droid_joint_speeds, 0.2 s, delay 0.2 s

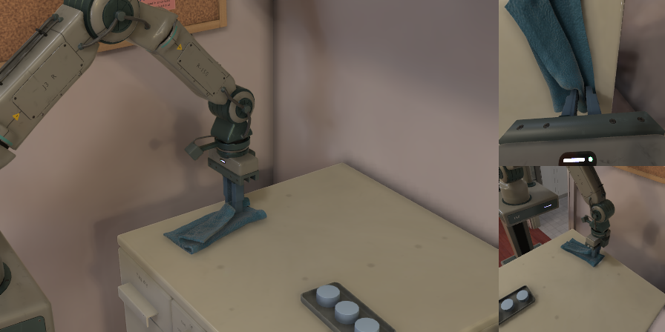R joints -10 48 0 89 0 42 4, 625 94 21, 0 0 -100, -8 100 0, 14. Torso joints 553. Camera -118 -1184 836, 47 77 -44, 85 -53 -1

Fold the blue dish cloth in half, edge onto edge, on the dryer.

[0.02, -0.36, 0.00, 0.30, 0.00, 0.06, -0.02, 0.87, 0.000]
